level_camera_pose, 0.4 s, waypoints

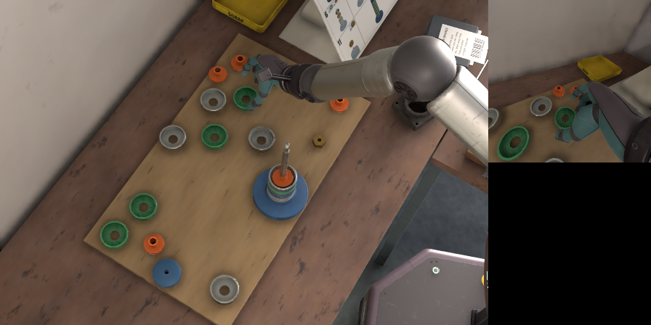R 24 1426 838, -49 87 -9, -18 0 98, 51, tips 15 2 125, 15 91 125, 7 44 74, -10 40 66, -22 39 59. Camera 1500, 1 91 42, 100 -1 0
R506857459451587491482500598051t500500500i500500500m500500500r500500500l500500500

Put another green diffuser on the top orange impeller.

R505861461451587491483500598050
